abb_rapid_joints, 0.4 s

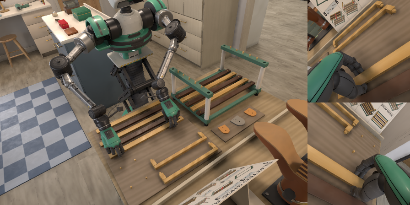R joints 73 66 -88 80 66 -34 28, 592 -411 24, 2 1 -100, 100 -2 1, 25, tips 15 25 124, 24 65 125, 7 65 125, -10 40 66, -22 39 59. L joints 96 -10 -126 57 66 -49 87, 598 -109 24, 1 1 -100, -100 2 -1, 26, tips 15 -24 125, 23 -65 126, 6 -65 126, -10 -40 66, -21 -38 59. Torso joints 246. Base. Camera 1251 -521 839, -68 35 -65, 53 84 -11
T_ROB_R: MoveAbsJ [73.5,65.6,-87.7,79.5,66.5,-33.8,27.6], vmax, fine, tool0;
T_ROB_R: g_MoveTo 24.5;
T_ROB_R: Set_thumb [15.3,25.3,124.4];
T_ROB_R: Set_index [23.6,64.6,125.5];
T_ROB_R: Set_middle [6.7,65.0,125.2];
T_ROB_R: Set_ring [-9.7,40.4,65.7];
T_ROB_R: Set_little [-21.5,39.1,59.3];
T_ROB_L: MoveAbsJ [96.1,-9.7,-125.6,56.9,65.9,-49.3,86.7], vmax, fine, tool0;
T_ROB_L: g_MoveTo 25.7;
T_ROB_L: Set_thumb [15.4,-24.3,124.9];
T_ROB_L: Set_index [23.5,-65.3,125.8];
T_ROB_L: Set_middle [6.1,-64.7,125.8];
T_ROB_L: Set_ring [-9.9,-40.0,66.0];
T_ROB_L: Set_little [-21.4,-38.5,59.2];
Set_torso [245.7];
Set_base [0.0,0.0,0.0];

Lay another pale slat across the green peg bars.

T_ROB_R: MoveAbsJ [73.9,66.1,-87.4,80.3,66.6,-34.4,27.6], vmax, fine, tool0;
T_ROB_R: g_MoveTo 8.5;
T_ROB_R: Set_thumb [16.2,44.7,118.9];
T_ROB_R: Set_index [22.3,55.1,122.4];
T_ROB_R: Set_middle [5.7,58.0,122.3];
T_ROB_R: Set_ring [-9.6,40.3,60.5];
T_ROB_R: Set_little [-19.9,39.2,54.9];
T_ROB_L: MoveAbsJ [96.8,-9.3,-125.3,57.8,65.9,-49.7,86.8], vmax, fine, tool0;
T_ROB_L: g_MoveTo 8.0;
T_ROB_L: Set_thumb [16.3,-44.8,118.9];
T_ROB_L: Set_index [22.6,-54.6,122.7];
T_ROB_L: Set_middle [6.1,-58.4,122.3];
T_ROB_L: Set_ring [-9.8,-40.1,61.9];
T_ROB_L: Set_little [-20.4,-39.9,55.1];
Set_base [0.0,0.1,0.0];
